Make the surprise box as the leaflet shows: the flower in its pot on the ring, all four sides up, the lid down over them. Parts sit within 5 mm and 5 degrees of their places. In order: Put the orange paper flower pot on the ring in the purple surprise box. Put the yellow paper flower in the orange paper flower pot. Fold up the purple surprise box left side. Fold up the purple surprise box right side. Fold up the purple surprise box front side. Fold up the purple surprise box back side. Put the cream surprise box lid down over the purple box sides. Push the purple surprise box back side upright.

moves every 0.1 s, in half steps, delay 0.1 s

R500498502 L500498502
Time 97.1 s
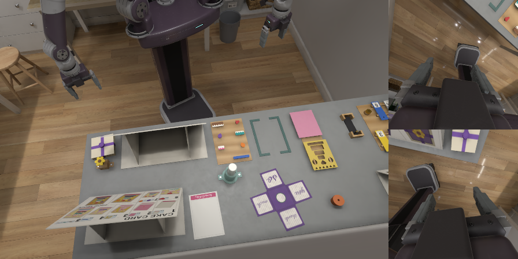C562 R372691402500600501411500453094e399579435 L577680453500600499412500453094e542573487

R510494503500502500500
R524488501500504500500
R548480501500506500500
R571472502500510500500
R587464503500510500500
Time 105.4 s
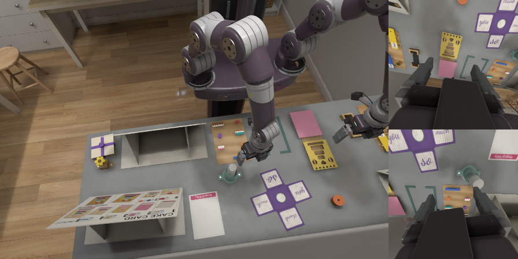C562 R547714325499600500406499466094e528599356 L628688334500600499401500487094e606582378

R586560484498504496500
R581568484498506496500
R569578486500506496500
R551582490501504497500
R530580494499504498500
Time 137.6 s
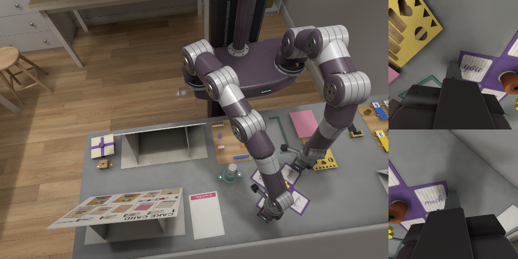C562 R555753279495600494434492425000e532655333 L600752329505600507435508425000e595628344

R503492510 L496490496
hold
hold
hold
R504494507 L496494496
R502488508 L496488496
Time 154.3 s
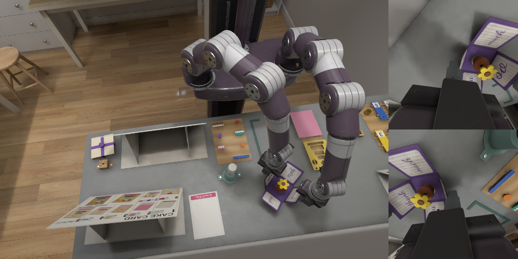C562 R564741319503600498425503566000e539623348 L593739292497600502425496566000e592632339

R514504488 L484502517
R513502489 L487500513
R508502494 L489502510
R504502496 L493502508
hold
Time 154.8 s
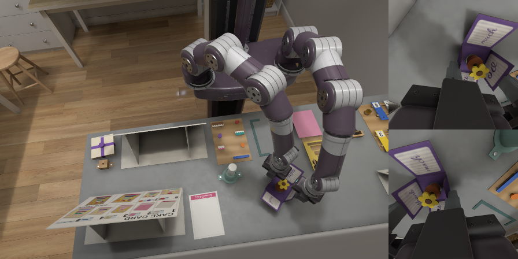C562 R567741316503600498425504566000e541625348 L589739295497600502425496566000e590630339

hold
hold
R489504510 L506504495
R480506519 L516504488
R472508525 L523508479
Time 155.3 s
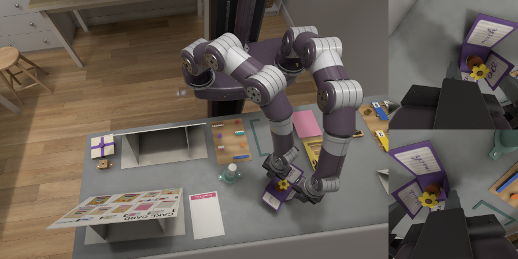C562 R565741317503600498425504566000e540625348 L591739293497600503425496566000e591631339

R468512529 L528512475
R469516527 L529514477
R470518526 L527514478
R475512521 L522510480
R478506520 L519506484
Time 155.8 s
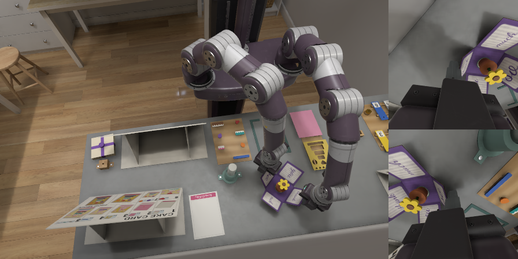C562 R558744323503600498425504566000e538624349 L598743287497600503425496566000e595639337

R478498520 L519498484
R478492520 L520492486
R487474513 L514476488
R491454509 L507464496499502498540
R496424504 L503456510498510501540
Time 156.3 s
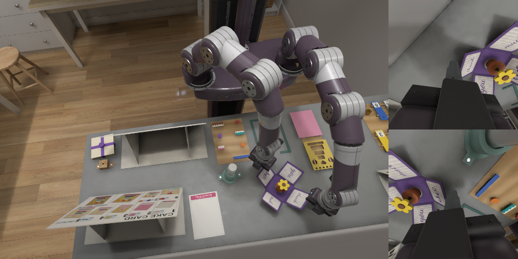C562 R555740327503600498425504566000e536618351 L602739284497600503426496567003e597639337

R495402503 L500456522498520505540
R494384505500498500500 L497472530499536512540
R490378507501496502500 L495490531498550514540
R487376506501496502500 L494498528495556516511
R483374506501494502540 L494496523493558517500
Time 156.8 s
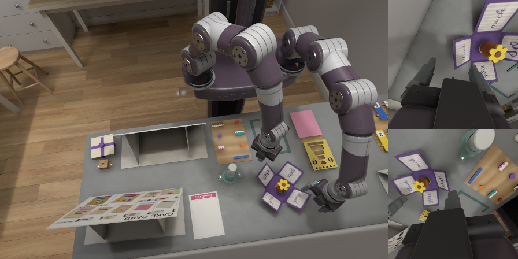C562 R553711328503600497424504565000e527596361 L601734290489599502453493588084e600630340

R474376511503492501540 L493494521493556517500
R464378513501488502540 L493494521492556515500
R448388517501482502500 L495492516491550513500
R430402521501476502500 L495492513491540513500
R406436527502470504500 L496494511494530510500
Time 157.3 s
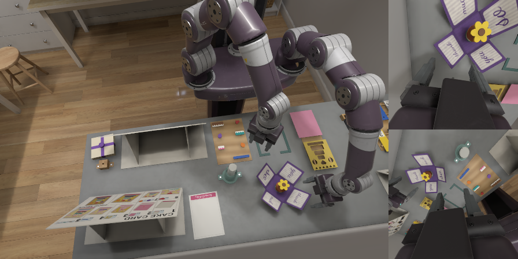C562 R542682331504600497416504554050e511579377 L600733294477597502498497600084e604628341

R388468531500464504500 L497496508495522507500
R380490533500464504500e450474543 L498496505e504504500
R376494533500468504500
R374496534500472504500
R375498535501476506500
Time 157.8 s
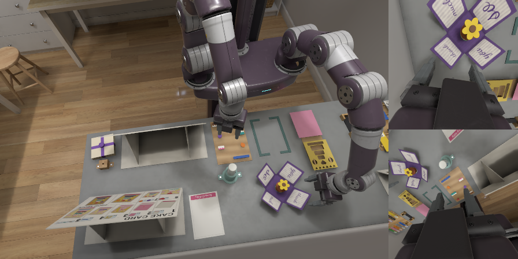C562 R512678339503600498404504527050e497573390 L600732295474597502508500600084e604628342

R376498533501482506500
R375500531501486506500
R375502531501490506500
R374504529501490506500e494502505 Le501494493
R373506527501490506500
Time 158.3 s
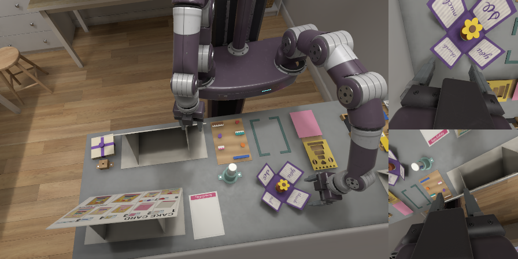C562 R480678347502600498401502515050e493573396 L600732295474597502508500600084e605628342

R371508528501490506500
R370510526501486506500
R374512525503482505500
R373514523503478505500
R372516521503474505500
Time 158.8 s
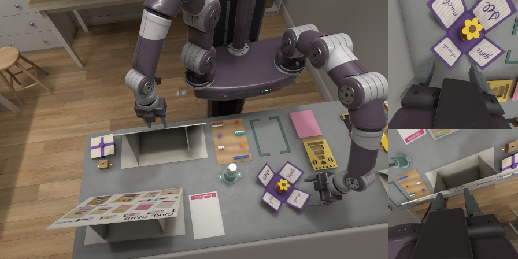C562 R448681352501600499400501501050e482575389 L600732295474597502508500600084e605627341

R374516520501468506500
R376518519501464506500
R374518520502460504500
R373518518502458504500
R373518518500454504500
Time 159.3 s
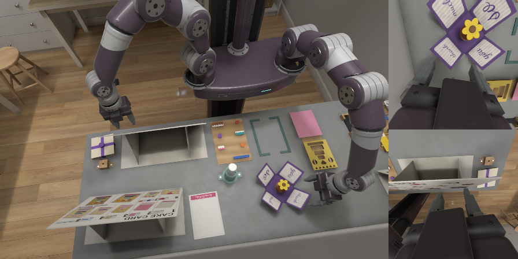C562 R416686357501600500405501468050e461583383 L600732295474597502508500600084e605627341

R376520519500452504500
R377520518502450504500
R377522518502448504500
R388540518500452504500
R401564516499456503500
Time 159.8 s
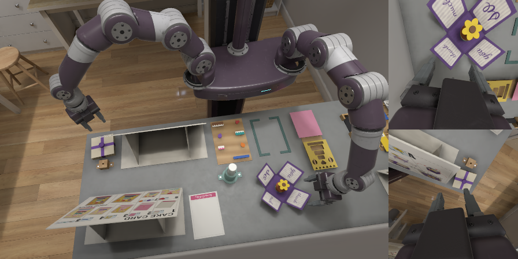C562 R385692361501600500428501431050e439598381 L600732295474597502508500600084e605627341

R426590512499466503500
R446608509500476504500
R467618505500484504500
R480620505499490503500
R488612504499494503500
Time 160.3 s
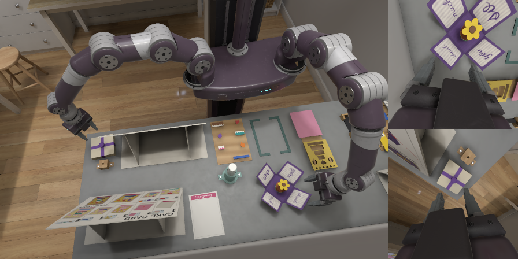C562 R372720362501600501444501417050e425622379 L600732295474597502508500600084e605627341

R493596504
R499574503
R501552502
R501526502
hold
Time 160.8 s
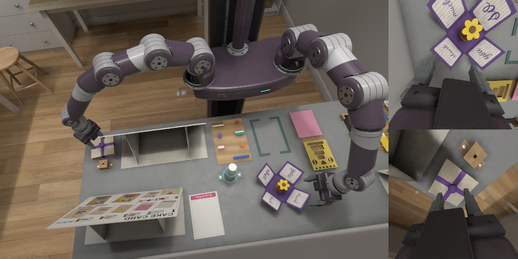C562 R371737363500600501445501417050e422635378 L600732295474597502508500600084e605627341

hold
R503498501
hold
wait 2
R505498502 L504498503
hold
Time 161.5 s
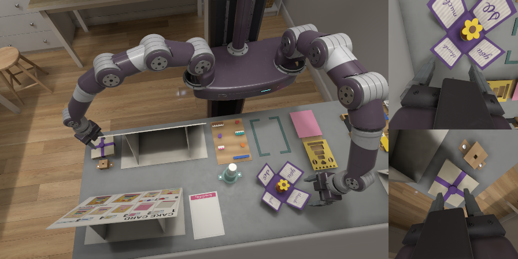C562 R371738362500600500445500417050e422635378 L600732295474597502508500600084e605627341

hold
hold
R500508504
R498522505
R498534505
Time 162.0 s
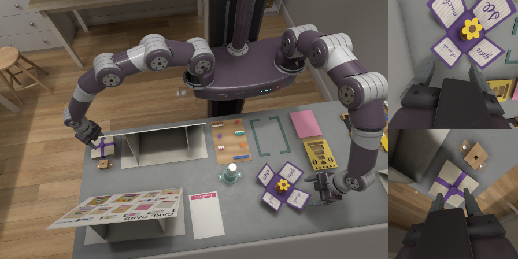C562 R371739363500600500445500417050e421637378 L600732295474597502508500600084e605627341

R499538503498500501500
R501532502
R502520504
R502508504
hold
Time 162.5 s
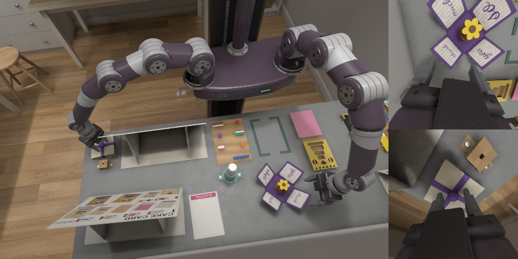C562 R371747363500600500445500417050e421643379 L600732295474597502508500600084e605627341

hold
R501498502500500500460
R501498502500500500460
R503498501500500500460
R503496501500500500475
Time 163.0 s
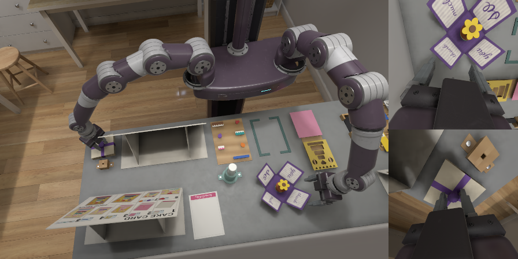C562 R371747363500600500445500417025e421644378 L600732295474597502508500600084e605627341

hold
hold
R501498502
hold
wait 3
R501476502 L506500504497502495508
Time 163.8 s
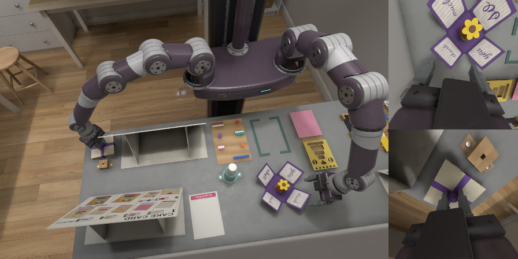C562 R371747363500600500445500417024e421644378 L600732295474597502508500600084e605627341

R501454506501502502500 L511500504492502488500
R498436523511510508500 L517500507488502481500
R495430543521522516500 L521502512488502475500
R497428557528534524500 L525502510483502470500
R506426562530542530500 L524500508477500471500
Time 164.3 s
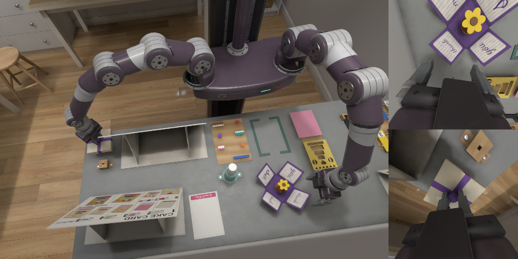C562 R370734369492599509436502423024e424628379 L604733296489599495510506599092e602622343

R522408549524540530500 L523500506471500477500
R537388531515536530500 L521500505467500483500
R547380514506528526500 L517500503465502488500
R552380506500524522500 L514500502464502491500
R552382501496520520500 L515500504462502492500
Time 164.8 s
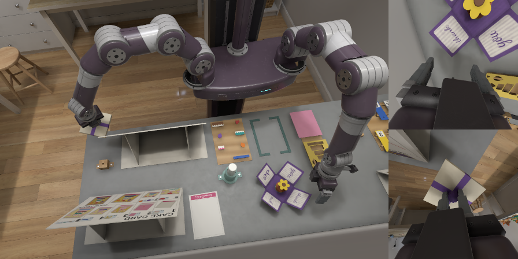C562 R377709377472592527417491446024e441603379 L609733297506594468513531594092e600617347

R553384498495518518500 L520500504462502492500
R559386493493516517500 L518500505462504496500
R567392487490514516500 L519502506465508502500
R581404478487508515500 L518504509472514512500
R590418466485500510500 L514504511482520522500
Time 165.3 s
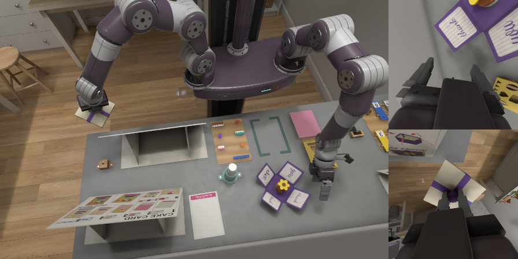C562 R392680374460588525413472459024e466584386 L613734298506579439518559579092e607622349

R600436455482492504500 L511504513492522529500
R605452446480484501500 L509506513500522531500
R608472438481476494500 L508506512507520532500
R609486432481468489500 L506504513512518532500
R612494429482462487500 L506504513515516530500
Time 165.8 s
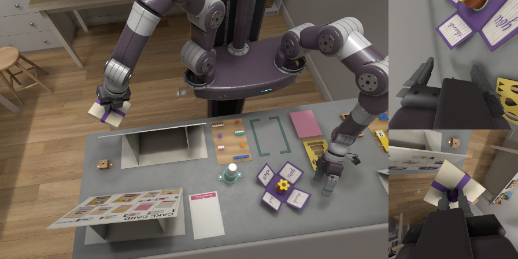C562 R418667360455589506420463453024e488576396 L616736300475575439516565574092e623626352

R614496428481460485500 L506504513518514531500
R618500428482458482500 L504504513520510530500
R617504431484456481500 L504502513521508530500
R618508432486452480500 L502500513525508528500
R620512431488452479500 L502500513525506528500
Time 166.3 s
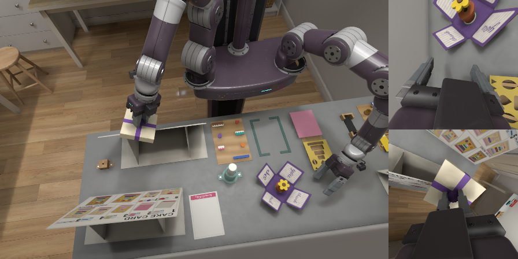C562 R448667342469593479437463432024e494572402 L617737303449573455507556583092e632632352

R621518433490452476500 L501500511527504527500
R623524437492454475500 L501502511529502526500
R622528440494456474500 L501500511528502524500
R621532442495458476500 L499498512529502523500
R618536446496460475500 L498498510531500522500
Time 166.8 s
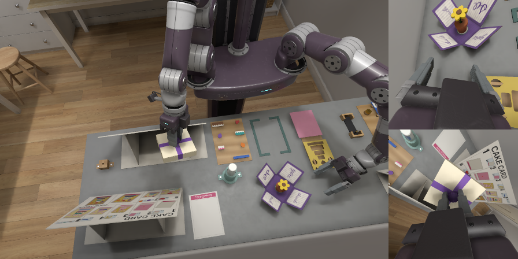C562 R479673325497594466462468413024e493573393 L617737306431568474499534594092e635642351

R617540448499464476500 L500498509530500521500
R616544449503466474500e503514398 L497500508530500521500e500532500
R615548452504470476500 L493504508529500519500
R612552451506474477500 L480518505526500516500
R611550454506476477500 L470528503518500513500
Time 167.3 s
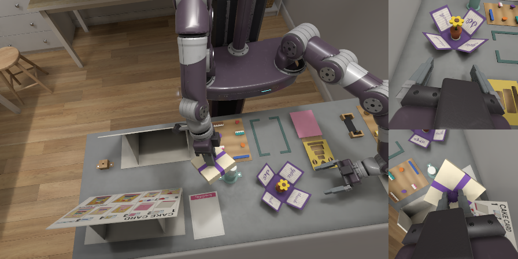C562 R508685312524593472483476404024e495579370 L616738307420559492495507600092e635655350

R611550458507478479500 L466532503508498507500
R609552459509480478500 L470526502
R608558462513482480500 L482514500
R602564467513484482500 L494504501
R588580483514486488500 L498498501500500500500
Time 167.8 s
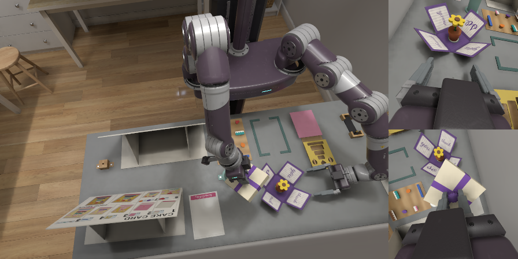C562 R536700301543590488498488401024e505596348 L610745307417556495494501600092e633662349

R571592503514488493500
R544594521513492498500
R519588529510496502500
R504572522505498502500
R499554512
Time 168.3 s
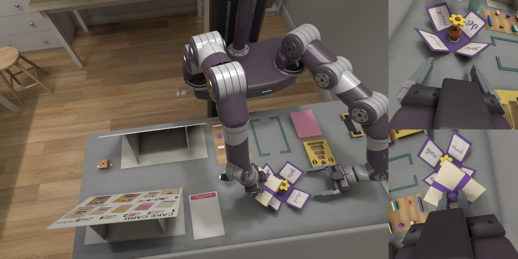C562 R549724303545589503506500400024e513614338 L610745307417556495494500600092e633661349

R498528505
R497508504500500500500
hold
L499498503
hold
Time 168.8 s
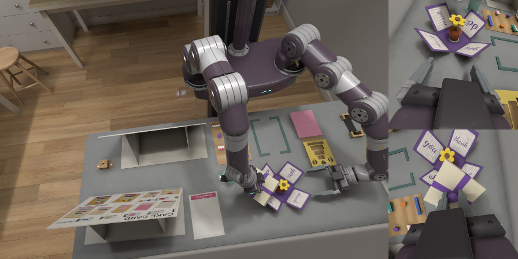C562 R549728304545589503506500400024e513617337 L610745307417556495494500600092e633662349

hold
R496500502 L496496502
hold
hold
R496498502 L496498502
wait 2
R498510505499502498500 L497500495
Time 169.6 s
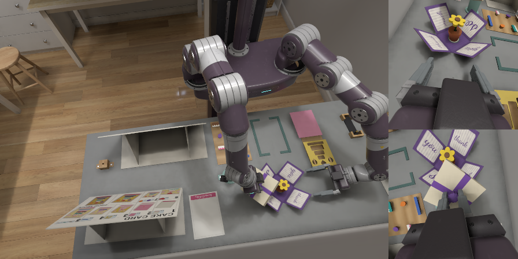C562 R549728304545589503506500400024e513617336 L610745307417556495494500600092e632661349

R498520510 L496500488
R504524509497502499500 L491498491
R512522505 L486496498
R513520503 L483494502
R509516504 L483494502
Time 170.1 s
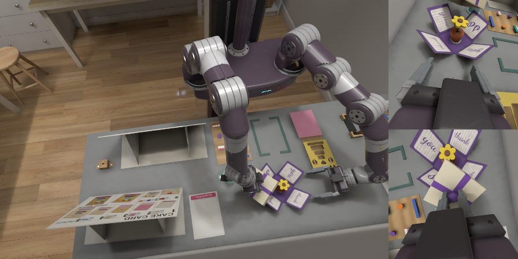C562 R551733305546589502505499400024e515621336 L608745305417556495494500600092e631662348

R508506503 L485492501
R510496502 L485492501
R514488502 L484490504
R518484505 L483488502
R520482504 L479484502499498503500
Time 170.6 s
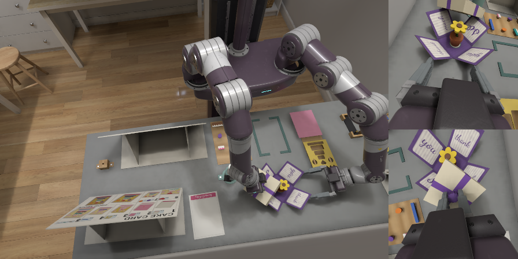C562 R554734305546589502505499400024e517621337 L604743305417556495494500600092e630658347

R521482503501500502500 L474484502500500504500
R521484503 L473482500500500504500
R524486504 L473484500501500506488
R526484503500500500500 L476484501501500506500
R527484505501500502500 L480488501498500505485
